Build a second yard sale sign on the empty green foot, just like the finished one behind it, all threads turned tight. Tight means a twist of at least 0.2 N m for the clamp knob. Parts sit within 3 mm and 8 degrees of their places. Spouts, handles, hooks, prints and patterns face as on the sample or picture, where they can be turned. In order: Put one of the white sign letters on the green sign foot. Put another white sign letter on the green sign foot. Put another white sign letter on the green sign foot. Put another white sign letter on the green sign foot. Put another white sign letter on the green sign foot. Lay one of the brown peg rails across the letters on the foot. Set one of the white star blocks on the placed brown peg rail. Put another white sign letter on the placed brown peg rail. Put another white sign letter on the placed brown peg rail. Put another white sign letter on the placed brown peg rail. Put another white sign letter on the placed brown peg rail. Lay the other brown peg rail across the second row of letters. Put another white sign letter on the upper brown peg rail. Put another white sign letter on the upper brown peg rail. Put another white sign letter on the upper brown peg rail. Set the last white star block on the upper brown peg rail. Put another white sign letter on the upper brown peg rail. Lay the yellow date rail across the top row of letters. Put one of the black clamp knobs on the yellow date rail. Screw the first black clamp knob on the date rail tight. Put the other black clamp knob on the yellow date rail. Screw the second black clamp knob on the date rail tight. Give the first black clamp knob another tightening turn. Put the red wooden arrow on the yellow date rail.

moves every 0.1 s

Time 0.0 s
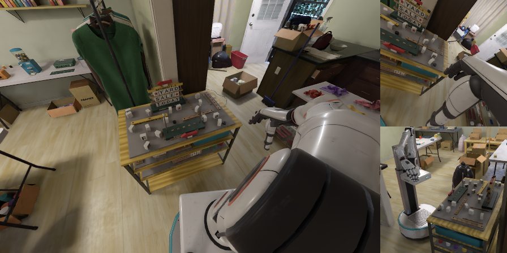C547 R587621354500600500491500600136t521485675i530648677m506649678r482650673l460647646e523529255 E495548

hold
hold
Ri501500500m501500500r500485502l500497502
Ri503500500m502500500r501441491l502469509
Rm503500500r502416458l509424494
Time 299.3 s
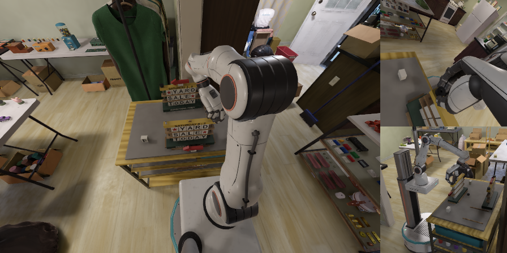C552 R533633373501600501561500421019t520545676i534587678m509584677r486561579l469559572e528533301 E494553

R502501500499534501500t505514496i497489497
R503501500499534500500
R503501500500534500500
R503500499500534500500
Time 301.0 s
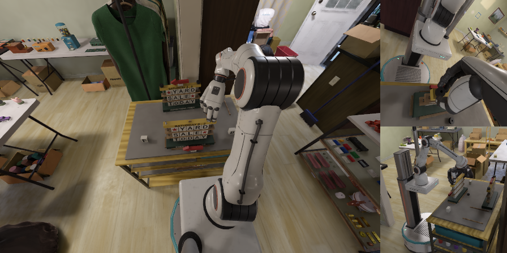C552 R533632373500600500458500409020t521544676i533587678m509584677r486561579l469559572e538536308 E494553

Rt500502500i500499500m500499500
R502500498500502500500t500499500i500501500m500501500
R502500498500502500500t501499500i500502500m500502500
R502500498500502500500t501498500i500502500m500503500
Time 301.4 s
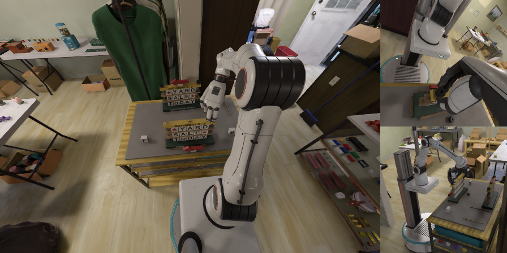C552 R533633373500600500455500411023t519542676i533588679m509585678r486561579l469559572e538536308 E494553

R501500499500499500500t501498500i500503500m500503500
R501500499500480501500t502493500i500508500m500511500r501498503l500498503
R500499499500458501500t502492500r501499505l500498505
R499499499500449500500t501495500r501496506l501496506
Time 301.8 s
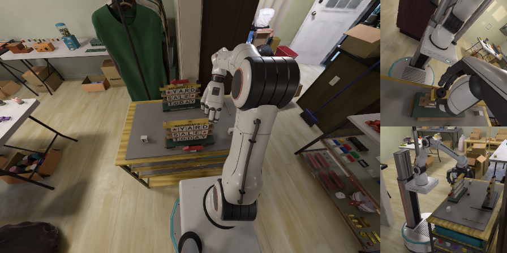C552 R533633373499600500474500403034t521537676i533593678m509592677r486560581l469558574e535536309 E494553

R499499499500448499500t500500501r500498508l501498507
R500499499500447499500t500502500r499499506l501500505
R500499499500448499500r499500505l501500505
R500499499500447499500r499500503
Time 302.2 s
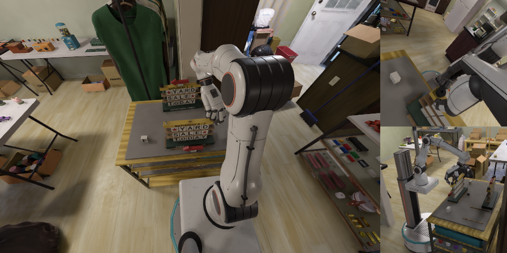C552 R533633373499600501558501419040t522536677i533597678m509597678r486558590l469556582e529533302 E494553

R500498499500447499500r500500503
R500498499500448500500r500500503l500500501
R500498499500448500500l500500501
R499498499500447500500
